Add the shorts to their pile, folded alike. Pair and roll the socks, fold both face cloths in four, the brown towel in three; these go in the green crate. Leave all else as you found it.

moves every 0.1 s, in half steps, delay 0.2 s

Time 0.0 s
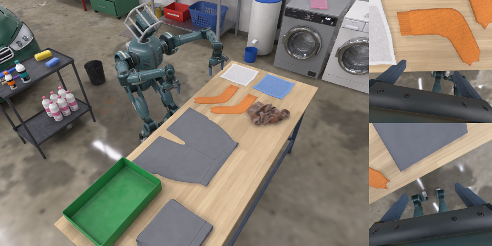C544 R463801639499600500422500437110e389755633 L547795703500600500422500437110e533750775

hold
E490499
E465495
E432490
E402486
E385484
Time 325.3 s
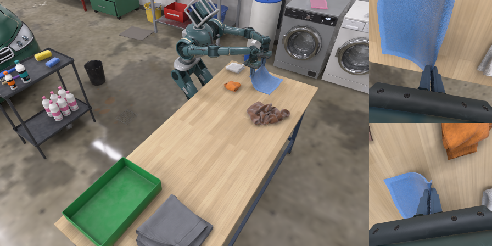C544 R619814713507600495422509563004e541752707 L649813749507600495423509563004e629777823

R476460518 L474460519e505462524
R478462514 L478460517e503460520
R481460514500498500500 L481460514e501460514
R482462513 L481464514500498500500e500468510
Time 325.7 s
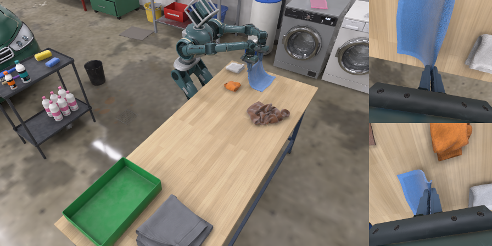C544 R614804717507600495422509562004e536746705 L643803753508600494422510562004e631771827

R482464513 L482466513e499470516
R484466512 L482464513e498464517
R484466512500498500500 L482464513e495460514
R486468511 L484468512e494462512
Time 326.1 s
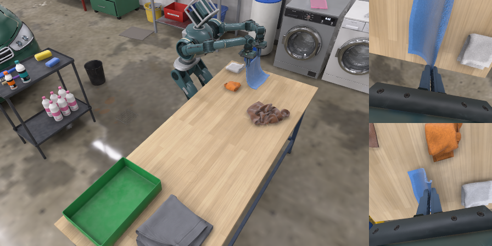C544 R610796720507600495422509561004e532741705 L639795756508600494422510561004e631764831

R487468510 L486468511500498500500e494470509
R487470510 L486468511e496478508
R487472510498498501500 L487470510e495476506
R489472508 L489474508e493474508
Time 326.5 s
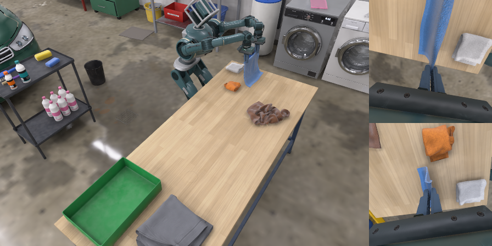C544 R607789722507600495421509561004e530738706 L635788759508600494421510561004e630756834

R489474508500498500500 L489476508500498500500e493474508
R490476507 L490476507e493476508
R492478506 L492478506e494478505
R494482505 L492480506e494480505
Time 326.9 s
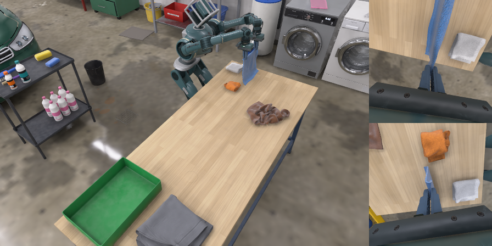C544 R604782725507600494420509560004e527734706 L632781761508600494421510560004e628749836

R492482503 L492482506e494480505
R494484502500498500500 L494484505e494484502
R495484504 L495486504500498500500
R498488504 L495488504
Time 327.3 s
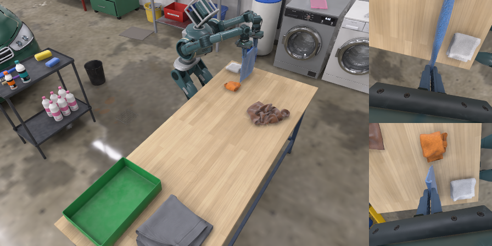C544 R602778725507600494420509560004e526733707 L631777762508600494421510560004e627746837

R497490502 L497488502
R497492502 L497490502
R498492501 L498494501
L498496501
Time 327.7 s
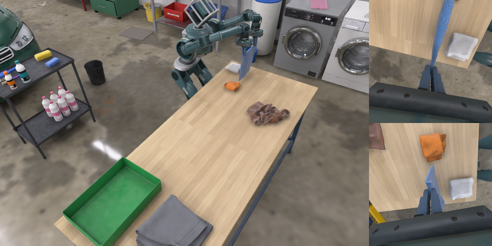C544 R601775726507600494420509559004e526732708 L630774763508600494420510559004e626744837

L500498500
hold
hold
hold
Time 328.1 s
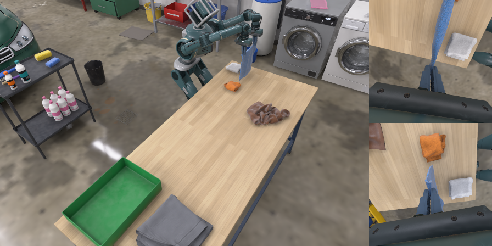C544 R601775726507600494420509559004e526731708 L629773763508600494420510559004e626744837

hold
hold
hold
hold
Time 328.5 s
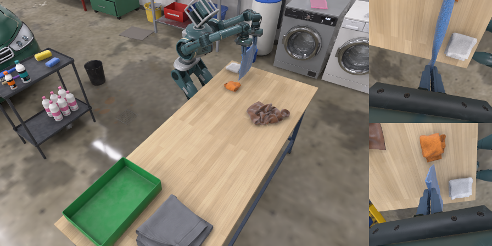C544 R601775726507600494420509559004e526731708 L629773763508600494420510559004e626744837

hold
hold
hold
hold
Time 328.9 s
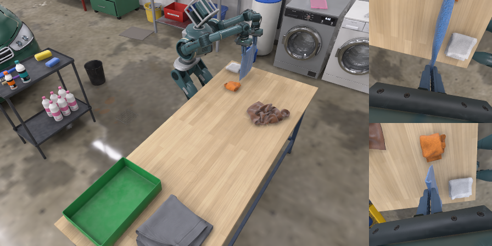C544 R601775726507600494420509559004e526731708 L629773763508600494420510559004e626744837

hold
hold
hold
hold
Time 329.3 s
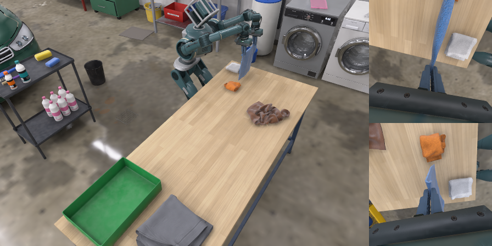C544 R601775726507600494420509559004e526731708 L629773763508600494420510559004e626744837

hold
hold
hold
hold
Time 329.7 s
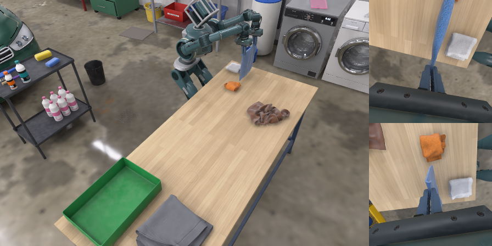C544 R601775726507600494420509559004e526731708 L629773763508600494420510559004e626744837

hold
hold
hold
hold
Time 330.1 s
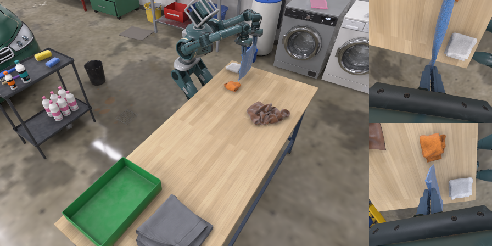C544 R601775726507600494420509559004e526731708 L629773763508600494420510559004e626744837

hold
hold
hold
hold
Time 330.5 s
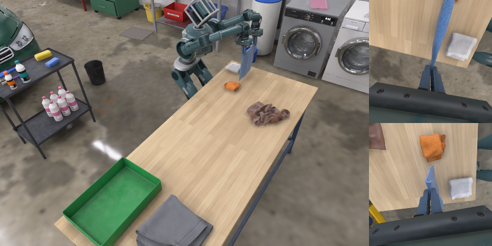C544 R601775726507600494420509559004e526731708 L629773763508600494420510559004e626744837

R500506500 L502506499
R500512497 L503514498
R504516495499500498500 L506518495
R505518494 L508518494499500498500
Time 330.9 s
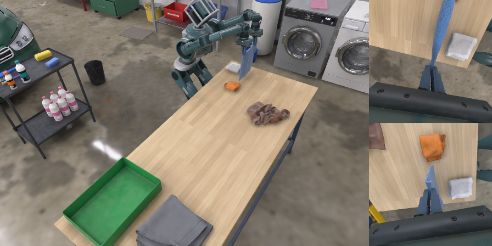C544 R601775726507600494420509559004e526732708 L629774763508600494420510559004e626744837

R508518494 L510518493
R511516492499498498500 L512516493
R516516488e508502504 L517516490
R519516486 L519516486
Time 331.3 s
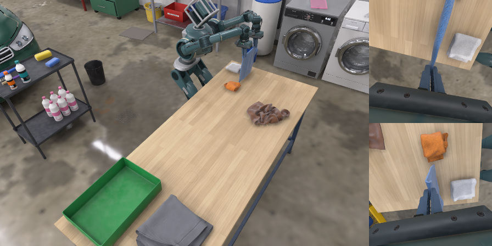C544 R603779725508599494420510559004e526733707 L631778761508599494420510559004e627746837

R524514482 L524516482
R527516480 L527516480
R527518480 L527518480499498498500
R526520481 L524520482
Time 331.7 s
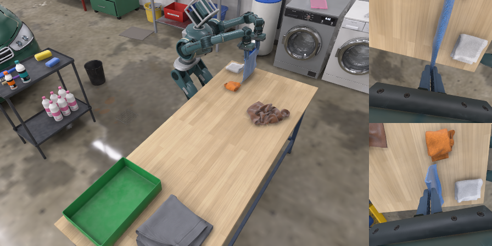C544 R607782722509599494420511559004e529735707 L636782758508599494420510559004e627748834

R522524483499500498500 L522522483
R521526484 L522526483499500498500
R521528484499500498500 L521528484498500497500
R522530483499500498500 L521530484e500508493
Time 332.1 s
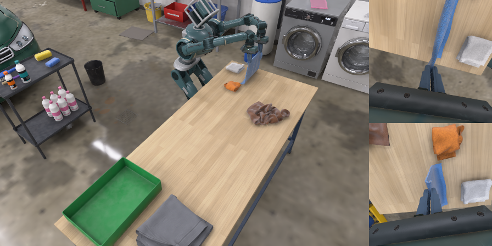C544 R613787718509599493420512559004e533738708 L641786754509599494420511559004e627751830

R521530484498500497500 L519530486
R519530486 L521530484498500497500
R519528486 L519530486
R519530486499500498500 L520530487
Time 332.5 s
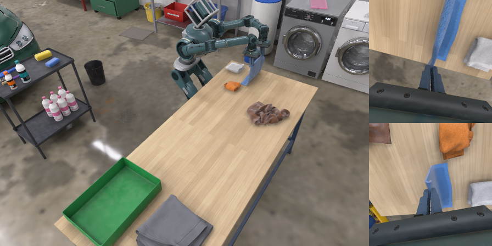C544 R617794714511599492420513558004e536742708 L646793751510599493420513559004e627753828

R519528486498500497500 L519528486499500498500
R519528486 L519528486498500497500
R518526487499500498500 L518526487
R516526488498500497500 L516526488
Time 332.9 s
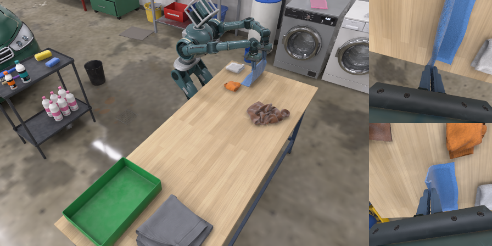C544 R621800711512599491420515558004e539746709 L650799748512599492421514559004e628757825

R516524488 L514524489499500498500
R514522489 L514522489
R514522489499500498500 L514522489498498497500
R513520490 L513522490
